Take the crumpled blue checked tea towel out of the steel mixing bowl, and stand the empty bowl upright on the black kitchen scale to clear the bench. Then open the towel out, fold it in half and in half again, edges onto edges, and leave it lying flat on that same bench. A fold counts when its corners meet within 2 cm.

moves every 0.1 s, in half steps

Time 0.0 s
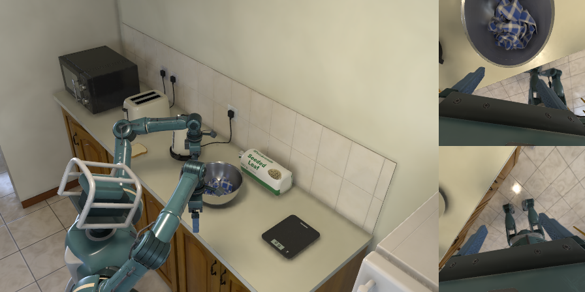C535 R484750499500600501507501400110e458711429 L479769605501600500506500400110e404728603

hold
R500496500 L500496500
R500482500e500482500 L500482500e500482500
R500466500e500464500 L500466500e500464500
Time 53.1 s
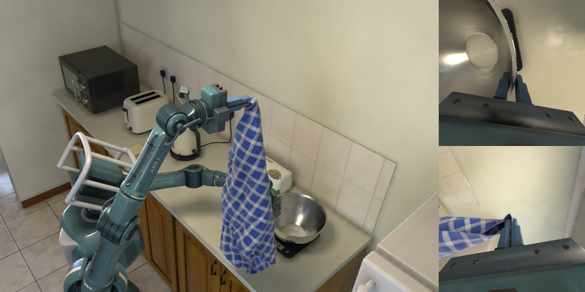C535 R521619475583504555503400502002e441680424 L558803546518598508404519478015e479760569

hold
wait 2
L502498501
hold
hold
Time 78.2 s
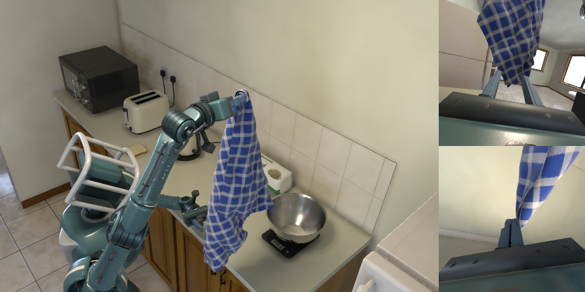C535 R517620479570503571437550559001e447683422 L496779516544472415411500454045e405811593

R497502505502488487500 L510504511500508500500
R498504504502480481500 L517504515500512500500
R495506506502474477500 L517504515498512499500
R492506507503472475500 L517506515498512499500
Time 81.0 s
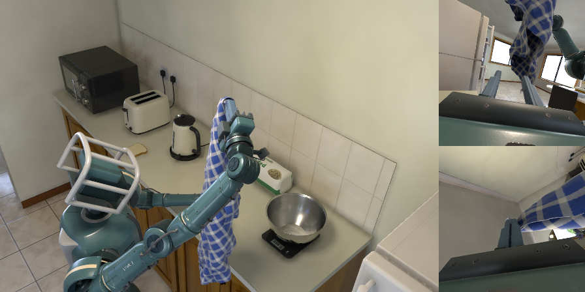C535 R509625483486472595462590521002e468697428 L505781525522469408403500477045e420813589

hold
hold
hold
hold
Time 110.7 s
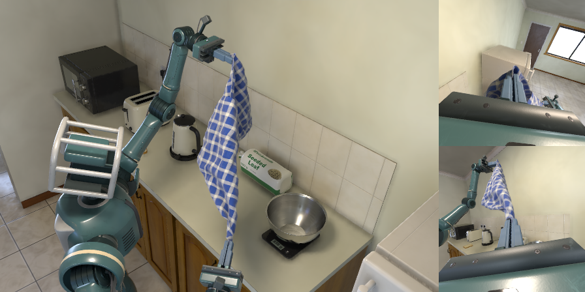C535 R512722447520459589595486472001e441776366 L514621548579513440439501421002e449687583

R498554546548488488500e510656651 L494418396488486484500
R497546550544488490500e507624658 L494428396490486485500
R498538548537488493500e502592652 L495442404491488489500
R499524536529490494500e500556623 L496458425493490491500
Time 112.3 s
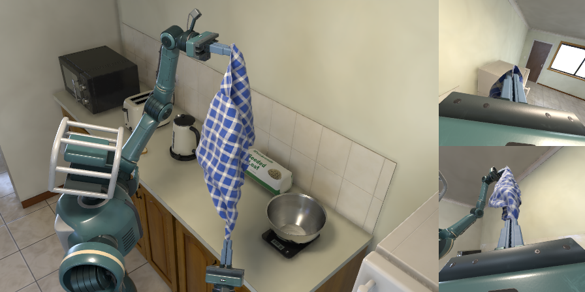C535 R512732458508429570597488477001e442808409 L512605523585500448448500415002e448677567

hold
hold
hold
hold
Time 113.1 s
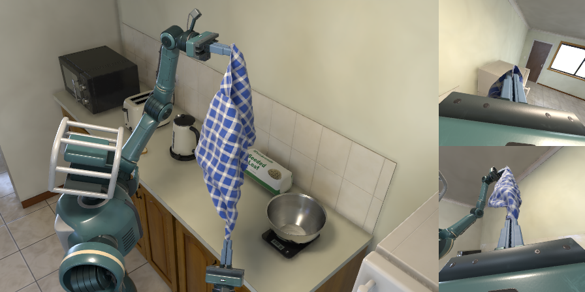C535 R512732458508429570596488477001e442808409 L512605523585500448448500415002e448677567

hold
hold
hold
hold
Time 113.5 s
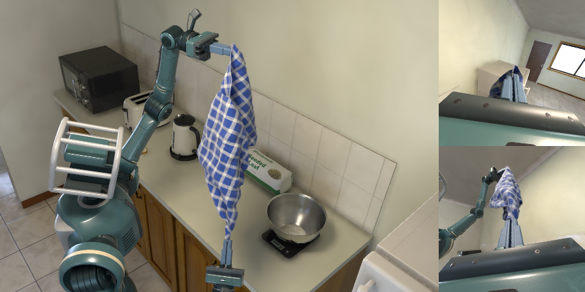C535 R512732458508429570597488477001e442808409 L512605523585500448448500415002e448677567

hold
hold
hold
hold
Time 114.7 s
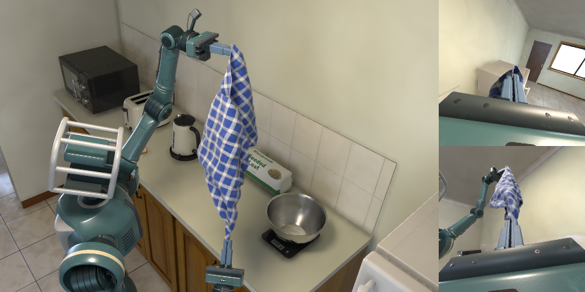C535 R512732458508429570597488477001e442808409 L512605523585500448448500415002e448677567

hold
hold
hold
hold
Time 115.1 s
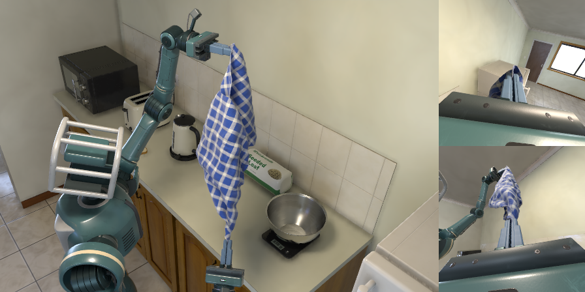C535 R512732458508429570597488477001e442808409 L512605523585500448448500415002e448677567

hold
hold
hold
R499508510 L500498482500502500500
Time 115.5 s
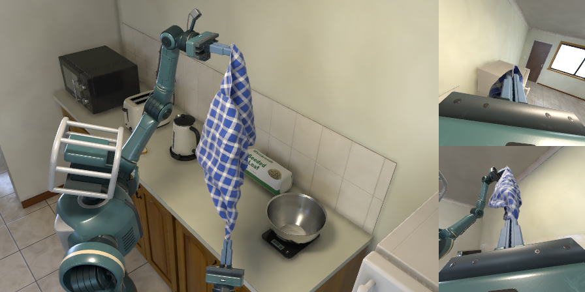C535 R512732458508429570596488477001e442808409 L512605523585500448448500415002e448677567

R499516522502500500500 L499496462498504498500
R497524534504500499500 L498496439498508498500e505494480
R496530542504500499500 L497496429498510498500e505494474
R496532548504500499500 L496494425498512498500e507492467
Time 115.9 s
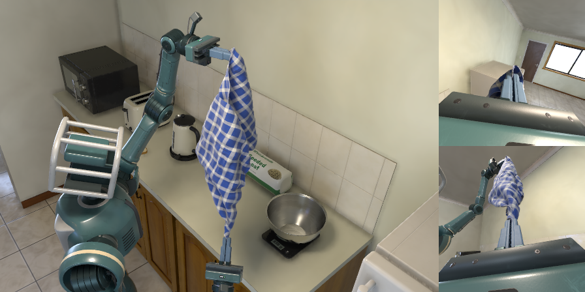C535 R511738466508427568596488476001e440809414 L512605510582498443443500418002e449676562

R496530544 L496496425498510498500e507494465
R497526536502498500500 L498496437498508498500
R499520526502498500500 L498496455498506498500
R498510516 L499496478498504498500
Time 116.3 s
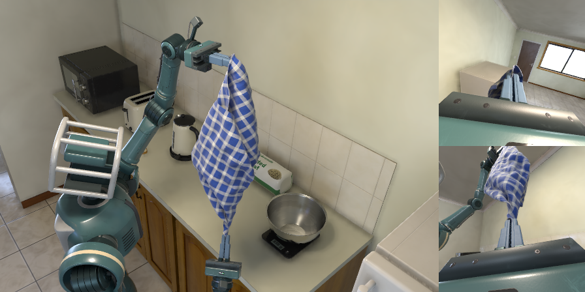C535 R511743472507426567596488476001e438811421 L512604498579497438438500421002e450675556

L499498494
hold
R500500500500500500500
hold
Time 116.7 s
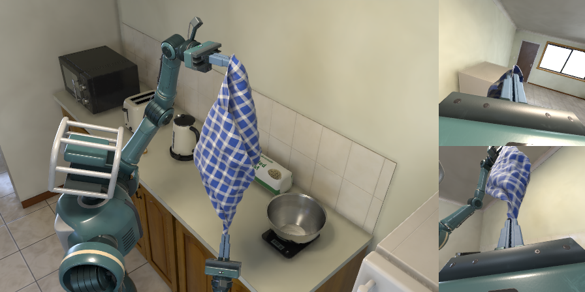C535 R511743473507426567596488476001e438811421 L512604498578496438438500422002e451675555

hold
R500502500500500500538
hold
hold
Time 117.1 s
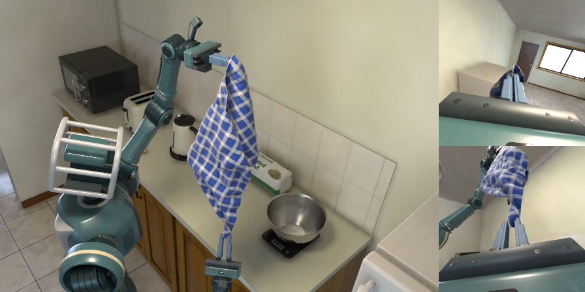C535 R511743473508426567596488476018e438811422 L512604498578496438438500421002e451675555

hold
hold
hold
R500500498
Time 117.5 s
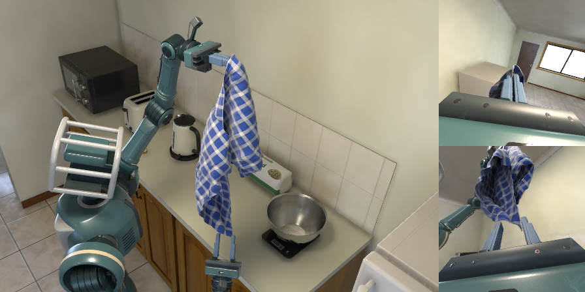C535 R511743473507426567596488476039e438811422 L511604498578496438438500421002e451675555

R500514488498502500500
R499532474494506501500
R500552458490508503500e471504460
R499566445488510502500e466504453
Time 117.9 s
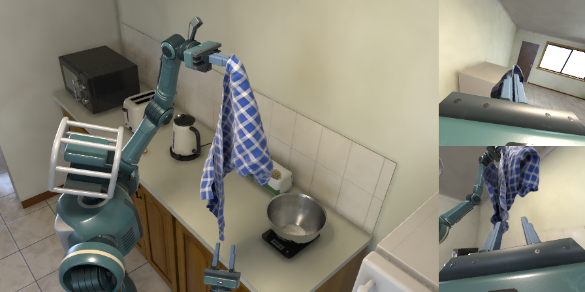C535 R511751466511430570595488473039e435812417 L511604498578496438438500422002e451675555

R502574440486512502500e462502455
R502574440486512502500
R501566448488510502500
R499552460490508503500
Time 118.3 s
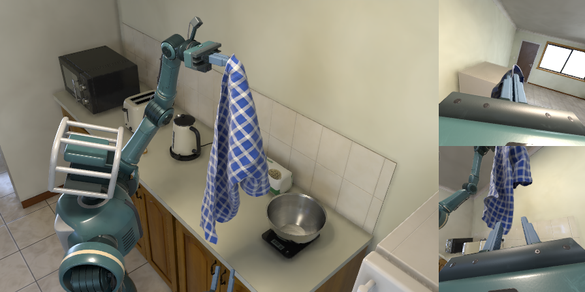C535 R511765455518437575593487466039e427812409 L511604498578496438438500421002e451675555

R499532474494506501500
hold
R500502500
hold
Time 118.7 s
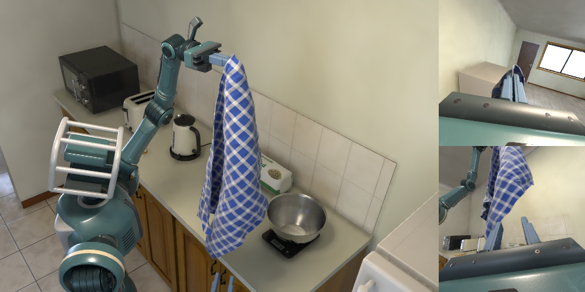C535 R511768453520438576593486465039e425812408 L512604498578496438438500421002e451675555

L500500500
hold
hold
hold
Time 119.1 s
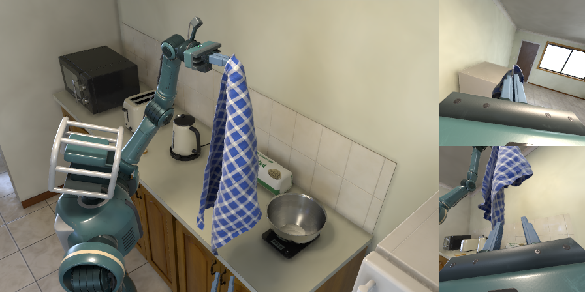C535 R511768453520438576593486465039e425812408 L512604498578496438438500421002e451675555

hold
hold
hold
hold
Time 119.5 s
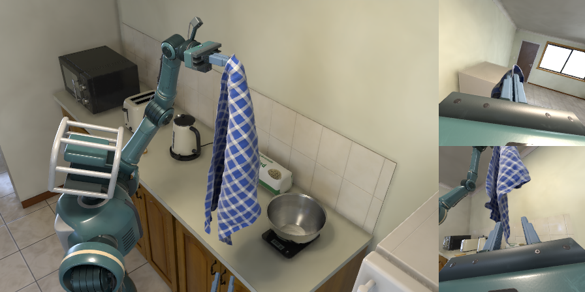C535 R511768453520438576593486465039e425812408 L512604498578496438438500421002e451675556

hold
hold
hold
hold
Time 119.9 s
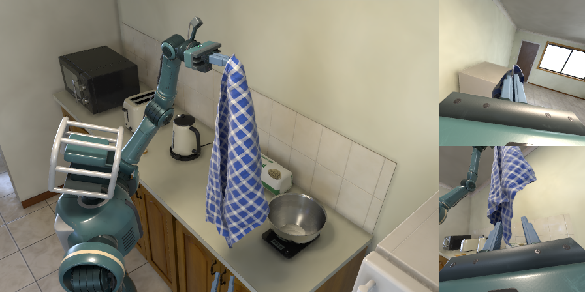C535 R511768453520438576593486465039e425812408 L512604498578496438438500421002e451675556

hold
hold
hold
hold
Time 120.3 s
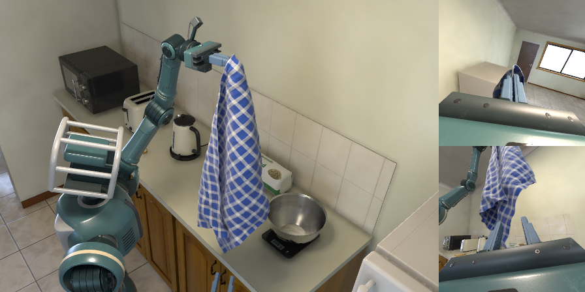C535 R511768453520438576593486465039e425812408 L512604498578496438438500421002e451675556

hold
hold
hold
hold
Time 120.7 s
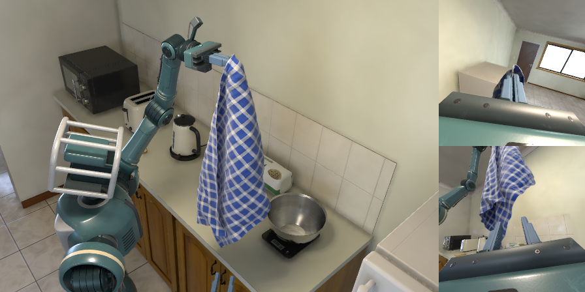C535 R511768453520438576593486465039e425812408 L512604498578496438438500421002e451675556

hold
hold
hold
hold
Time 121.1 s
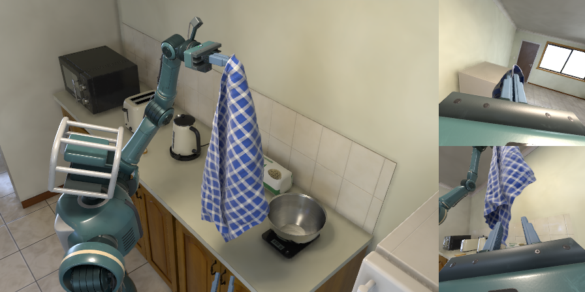C535 R511768453520438576593486465039e425812408 L512604498578496438438500421002e451675556

hold
hold
hold
hold
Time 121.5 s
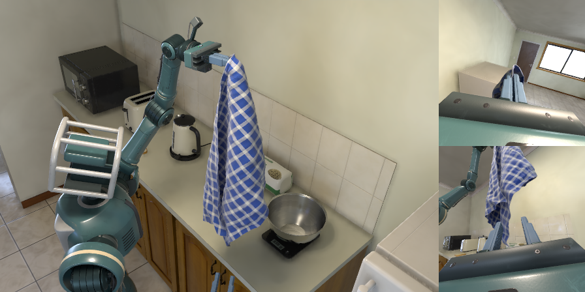C535 R511768453520438576593486465039e425812408 L512604498578496438438500421002e451675556

hold
hold
hold
hold
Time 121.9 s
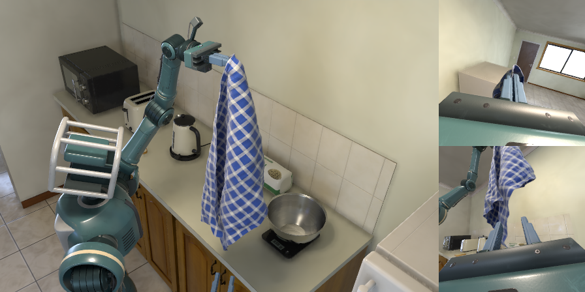C535 R511768453520438576593486465039e425812408 L512604498578496438438500421002e451675556

hold
hold
hold
hold
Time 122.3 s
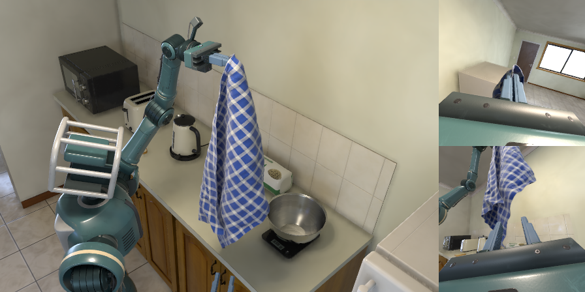C535 R511768453520438576593486465039e425812408 L512604498578496438438500421002e451675556

hold
hold
hold
hold
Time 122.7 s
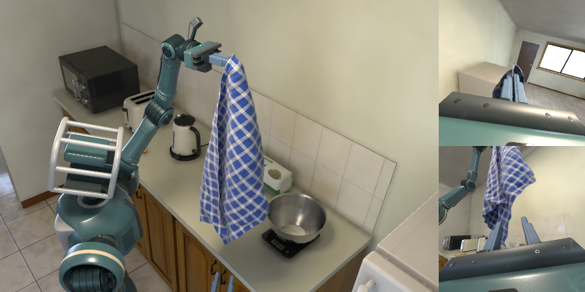C535 R511768453520438576593486465039e425812408 L512604498578496438438500421002e451675556

hold
hold
hold
hold
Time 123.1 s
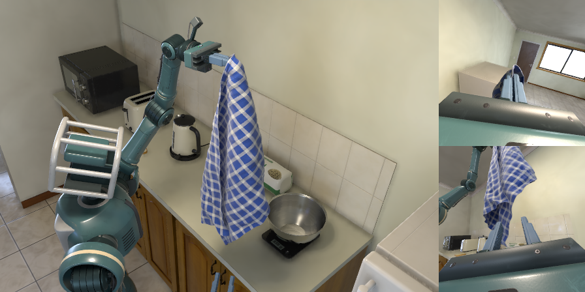C535 R511768453520438576593486465039e425812408 L512604498578496438438500421002e451675556

hold
hold
hold
hold
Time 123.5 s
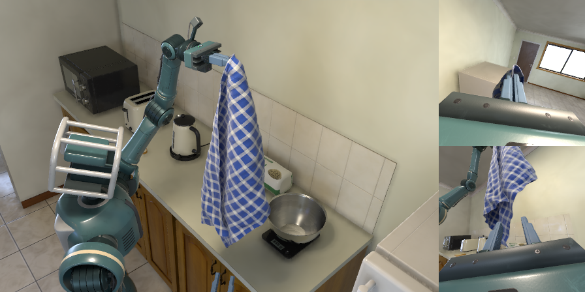C535 R511768453520438576593486465039e425812408 L512604498578496438438500421002e451675556

hold
hold
hold
hold
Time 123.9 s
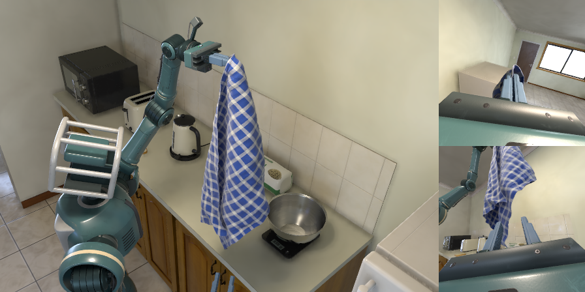C535 R511768453520438576593486465039e425812408 L512604498578496438438500421002e451675556

hold
hold
hold
hold
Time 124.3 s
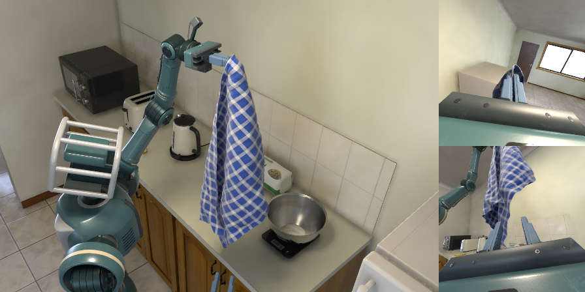C535 R511768453520438576593486465039e425812408 L512604498578496438438500421002e451675556

hold
hold
hold
hold
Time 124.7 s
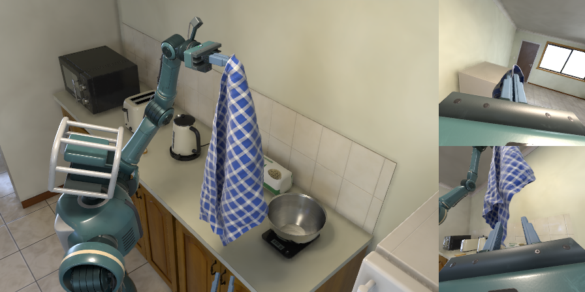C535 R511768453520438576593486465039e425812408 L512604498578496438438500421002e451675556

hold
hold
hold
hold
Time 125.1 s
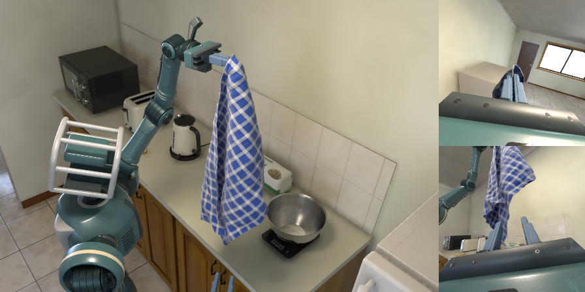C535 R511768453520438576593486465039e425812408 L512604498578496438438500421002e451675556

hold
hold
hold
hold
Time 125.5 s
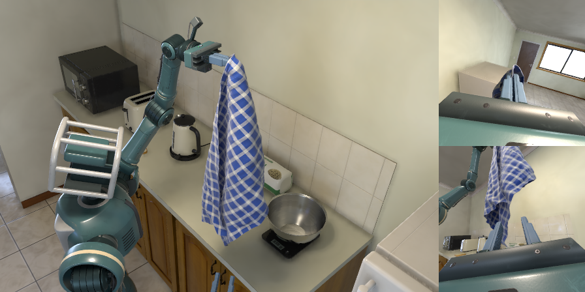C535 R511768453520438576593486465039e425812408 L512604498578496438438500421002e451675556

hold
hold
hold
hold
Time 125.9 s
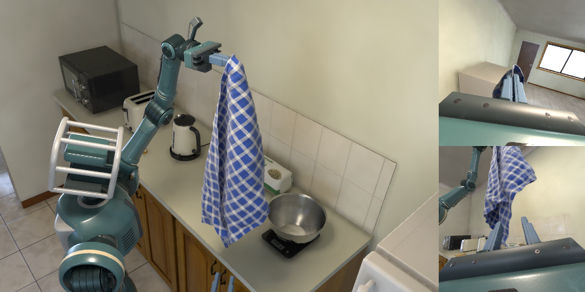C535 R511768453520438576593486465039e425812408 L512604498578496438438500421002e451675556

hold
hold
hold
hold
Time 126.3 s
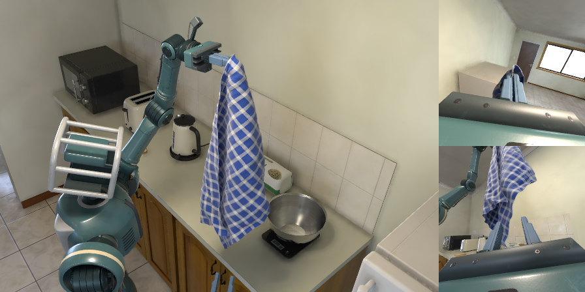C535 R511768453520438576593486465039e425812408 L512604498578496438438500421002e451675556

hold
hold
hold
hold
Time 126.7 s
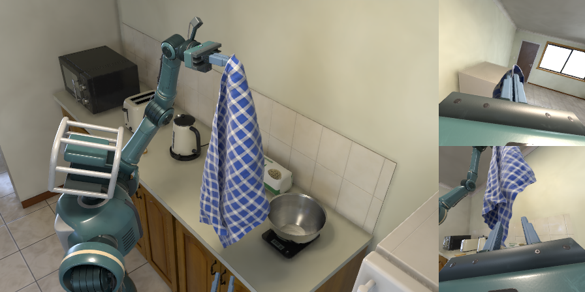C535 R511768453520438576593486465039e425812408 L512604498578496438438500421002e451675556

hold
hold
hold
hold
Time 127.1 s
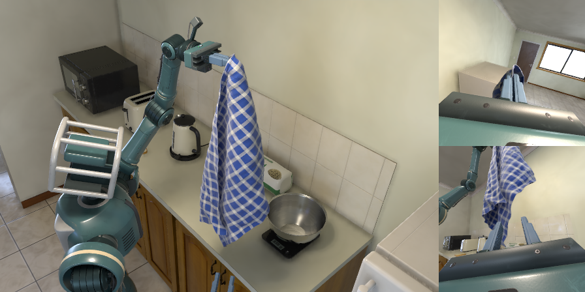C535 R511768453520438576593486465039e425812408 L512604498578496438438500421002e451675556

hold
hold
hold
hold
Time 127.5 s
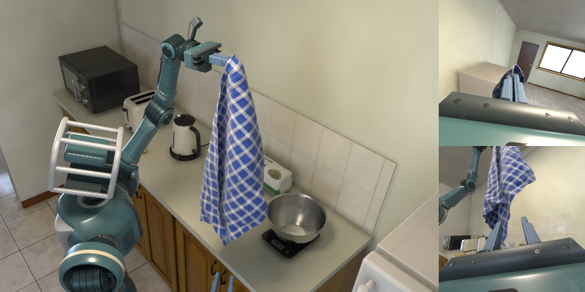C535 R511768453520438576593486465039e425812408 L512604498578496438438500421002e451675556

hold
hold
hold
hold
hold
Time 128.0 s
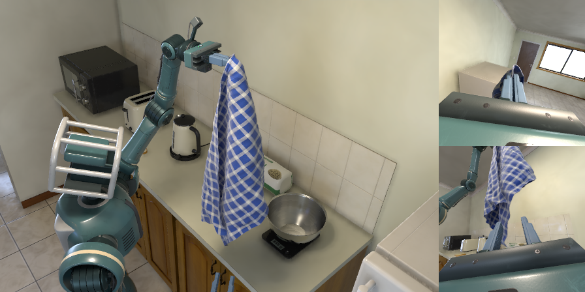C535 R511768453520438576593486465039e425812408 L512604498578496438438500421002e451675556

hold
hold
hold
hold
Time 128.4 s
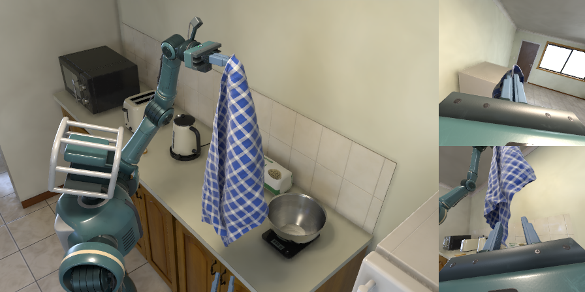C535 R511768453520438576593486465039e425812408 L512604498578496438438500421002e451675556

hold
hold
hold
hold
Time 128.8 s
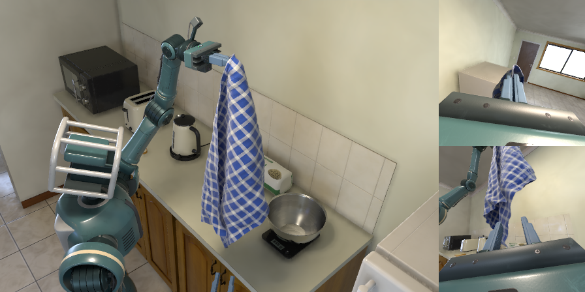C535 R511768453520438576593486465039e425812408 L512604498578496438438500421002e451675556

hold
hold
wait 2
R501496504499490508492
R501494508500478516500
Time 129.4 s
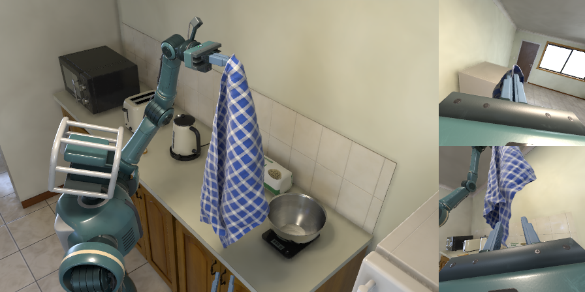C535 R511767453518439577595490469034e426812407 L511604498578496438438500421002e451675556

R502490514501462526500
R501486520501450534500e538488485
R501482522501444540500e543486492
R501482522500444542500e544488504
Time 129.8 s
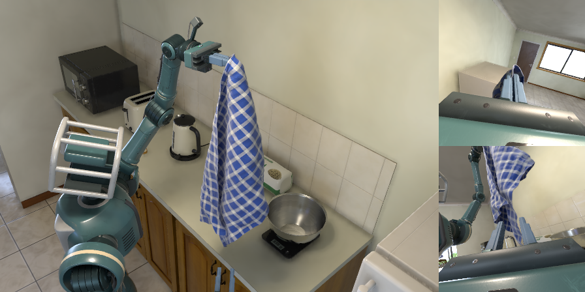C535 R511764457505441581599515504031e433809404 L512604498578496438438500422002e451675555

R501482522500442542500e545488508
R501482522502442543500e546490518
R501480522502442543500e544488520
R501478520502442543500e543490528
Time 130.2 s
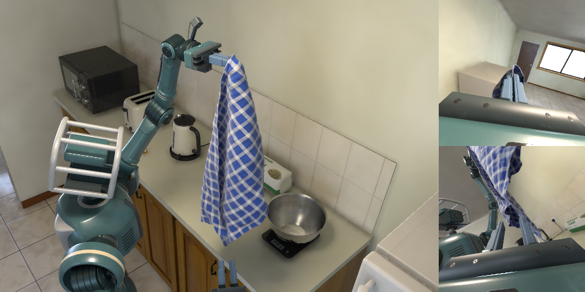C535 R511760462490440579580542543031e442807407 L512604498578496438438500422002e451675556

R501478520500442542500e540492536
R501480520500442542500e537494543
R502480518501444540500e532492547
R504482517501448536500e527492538
